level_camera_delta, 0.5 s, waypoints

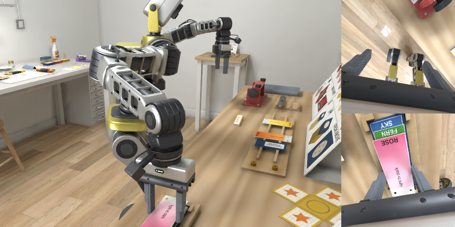R -9 394 519, 0 100 0, -91 0 41, 55. L 247 268 1439, 0 100 0, 16 0 -99, 110. Base. Camera 435, 0 33 94, 100 -1 0

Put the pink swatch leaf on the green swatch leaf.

R500511500499500499494
